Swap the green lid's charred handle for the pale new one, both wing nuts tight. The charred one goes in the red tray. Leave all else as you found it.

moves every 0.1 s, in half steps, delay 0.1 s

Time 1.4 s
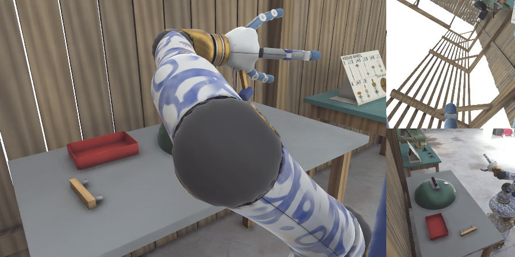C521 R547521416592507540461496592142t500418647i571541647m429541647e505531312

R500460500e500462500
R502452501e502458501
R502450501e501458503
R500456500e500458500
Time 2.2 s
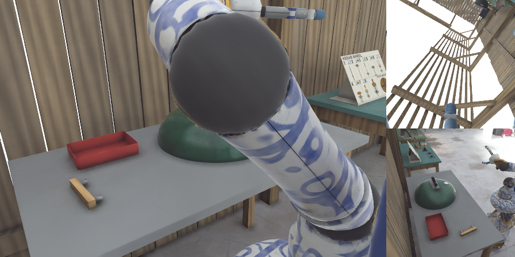C521 R547502416592507540461496592142t500418647i571541647m429541647e506514313

R500460500e500460500
R500462500e500460500
R500460500e500460500
R502460501e500460500
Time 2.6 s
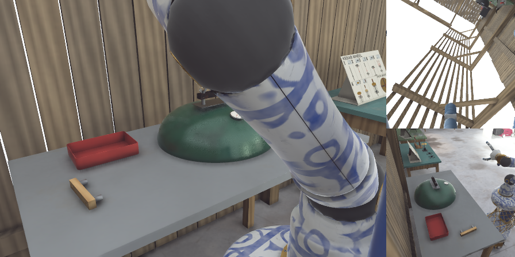C521 R547494416592507540461496592142t500418647i571541647m429541647e506505312

R502458501e500460500
R500460500e500460500
R500460500e500460500
R500460500e498460499
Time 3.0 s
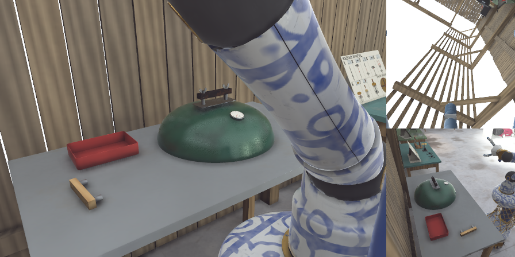C521 R547485416592507540461496592142t500418647i571541647m429541647e506496313

R500460500e498460499
R500460500e500458500
R500458500e500458500
R500458500e500458500
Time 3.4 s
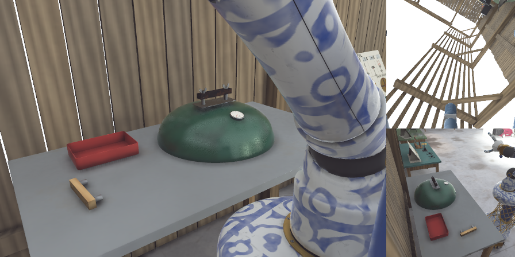C521 R547476416592507540461496592142t500418647i571541647m429541647e506487312

R500464500e498460499
R502476501e496466498
R502486501e498480499
hold
